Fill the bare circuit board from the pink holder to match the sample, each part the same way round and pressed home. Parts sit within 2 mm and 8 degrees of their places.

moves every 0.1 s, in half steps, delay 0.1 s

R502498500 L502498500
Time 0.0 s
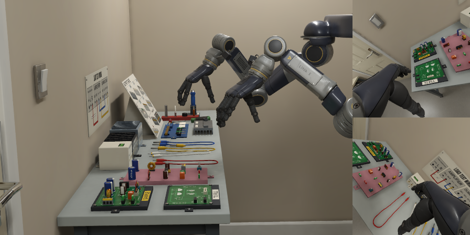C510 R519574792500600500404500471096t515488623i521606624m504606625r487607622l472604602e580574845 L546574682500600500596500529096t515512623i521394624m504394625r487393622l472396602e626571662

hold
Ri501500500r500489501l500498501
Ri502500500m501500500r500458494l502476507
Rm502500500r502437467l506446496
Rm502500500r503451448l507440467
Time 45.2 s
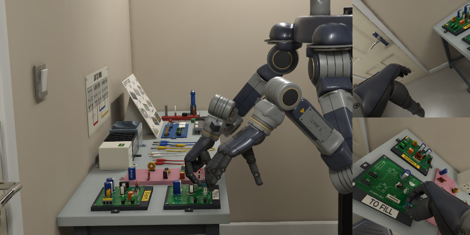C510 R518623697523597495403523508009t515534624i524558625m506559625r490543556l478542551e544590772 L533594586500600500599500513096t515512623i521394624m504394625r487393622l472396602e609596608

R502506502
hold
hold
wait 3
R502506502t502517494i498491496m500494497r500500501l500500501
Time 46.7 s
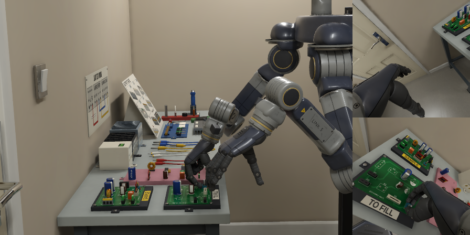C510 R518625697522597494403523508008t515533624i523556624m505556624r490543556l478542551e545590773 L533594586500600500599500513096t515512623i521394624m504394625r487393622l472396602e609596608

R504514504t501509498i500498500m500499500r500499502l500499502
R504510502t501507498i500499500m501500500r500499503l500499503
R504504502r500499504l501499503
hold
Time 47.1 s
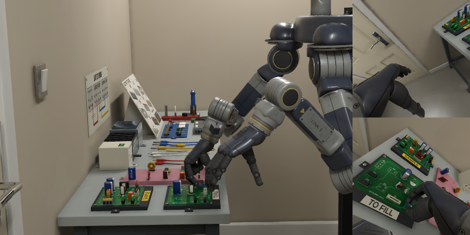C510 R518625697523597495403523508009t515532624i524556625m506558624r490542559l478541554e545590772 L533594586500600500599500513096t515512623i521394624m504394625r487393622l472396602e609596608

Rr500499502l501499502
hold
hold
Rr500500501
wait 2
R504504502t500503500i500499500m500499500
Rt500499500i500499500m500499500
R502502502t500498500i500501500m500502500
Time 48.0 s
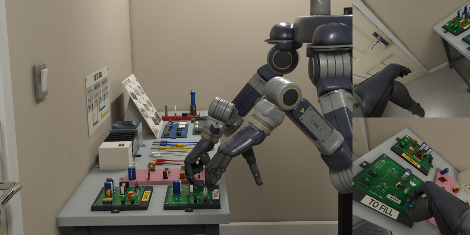C510 R518625697523597495403523508010t515532624i524557625m507558624r490541562l479540556e545590772 L533594586500600500599500513096t515512623i521394624m504394625r487393622l472396602e609596608

R504500502t500497500i500503500m500503500
R504486502t500497500i500505500m500505500
R502472504t500495500i500509500m500506500l500500501
R496458510t500497500i500508500m500505500r500500502l500500502
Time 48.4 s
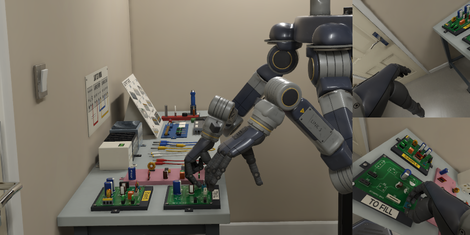C510 R518623697523597495403523508018t515529624i524561625m507562624r490541562l479540556e545590772 L533594586500600500599500513096t515512623i521394624m504394625r487393622l472396602e609596608

R488452522500500502500
R472464548502498508500i500502501m500502501r500500502l500500502e494482536
R458482572502498512500r500500502e512486560
R450494584502498512500e528492570
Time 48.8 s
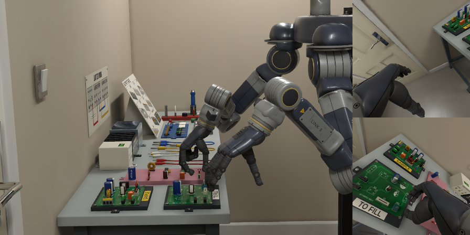C510 R513615704519598496402519507026t515526624i524568625m507567625r490541565l479539559e542587776 L533594586500600500599500513096t515512623i521394624m504394625r487393622l472396602e609596608

R448498586502498512500r500499501e536492568
R448498586504498514500e538492564
R448500584504498514500e540492560
R452502580502498512500e542492552
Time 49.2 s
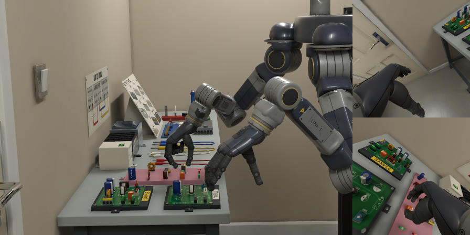C510 R499615726508600499401508506026t515526624i524568626m507567625r490540566l479539559e552584794 L533594586500600500599500513096t515512623i521394624m504394625r487393622l472396602e609596608

R456504574502498512500e540494544
R464514562502498510500e536496532
R472520548502498508500
R484526526
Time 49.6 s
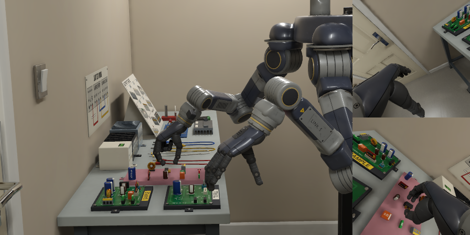C510 R491617738502600500400502504026t515526624i524568626m507567625r490540566l479540559e559583801 L533594586500600500599500513096t515512623i521394624m504394625r487393622l472396602e609596608

R496528510
R502524502
R502516500
R502508500
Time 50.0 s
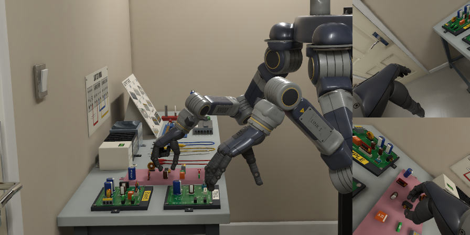C510 R489623741500600500400500504026t515526624i524568626m507567625r490540566l479540559e563585802 L533594586500600500599500513096t515512623i521394624m504394625r487393622l472396602e609596608

hold
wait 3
Rt500504500i500494500m500495500
R500498500
Rt500504501i500493500m500495500
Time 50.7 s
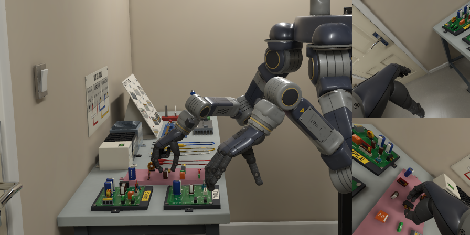C510 R489623740500600500400500504021t515528624i524564626m507564625r490540566l479540559e563586802 L533594586500600500599500513096t515512623i521394624m504394625r487393622l472396602e609596608

R500500502t500503500i500493499m500495500
Rt500499500i500493500m500495500
Ri499499500m500495500
Rm500494500
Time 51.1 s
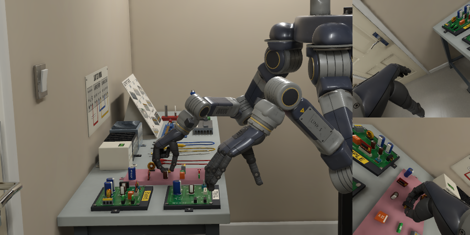C510 R489623741500600500400500504015t515529625i524558626m507559626r490540566l479540559e563585802 L533594586500600500599500513096t515512623i521394624m504394625r487393622l472396602e609596608

Rt500503499i499497499m499499499
Rt501508498i500494498m499498498r500500499
Rt501512497i499492498m499497498r500500497l500500498
Rt501513497i499493498m500495498
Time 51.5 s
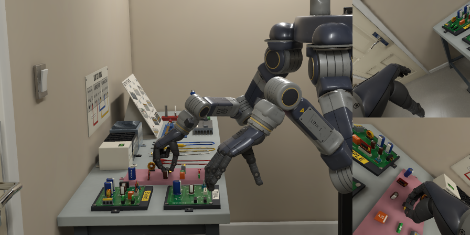C510 R489623741500600500400500504010t515530624i524555625m506556625r490540565l479540559e563586802 L533594586500600500599500513096t515512623i521394624m504394625r487393622l472396602e609596608

Rr500500497l501500497
R502498500t501512497i499493498m500495498r500500497
R502494500r500500497l501501498
R502490500i498492497r500500497l500500498
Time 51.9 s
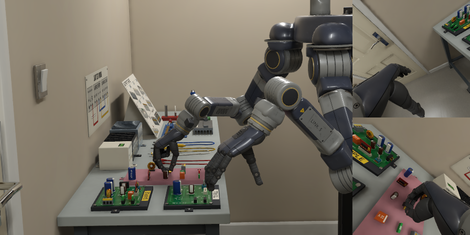C510 R489623741500600500400500504008t515532624i524555626m506556625r491540561l479540556e563585802 L533594586500600500599500513096t515512623i521394624m504394625r487393622l472396602e609596608

R502488500
R502484502m499494497r500501497l500500498
R502482502
R502484502
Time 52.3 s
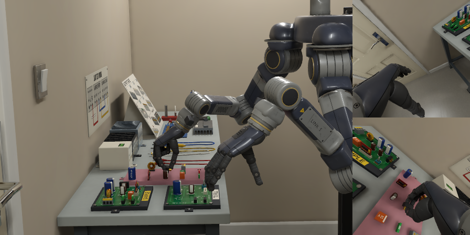C510 R489620741500600500400500504008t515532624i524554626m506555625r491540558l479540553e562585802 L533594586500600500599500513096t515512623i521394624m504394625r487393622l472396602e609596608

R502486502r499501499l500501498
R500490502e492492504
R500494500e494494504
R502498500r500501499l500501499e498498500
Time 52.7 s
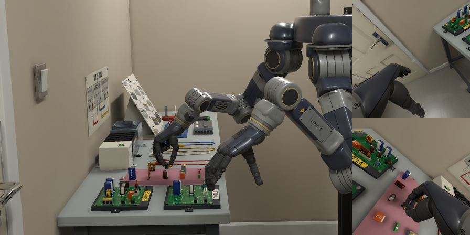C510 R489618741500600500400500504008t514532624i524554626m506555625r490541557l478541551e561584802 L533594586500600500599500513096t515512623i521394624m504394625r487393622l472396602e609596608

hold
hold
hold
R504488496500496500500
R506476492498490500500
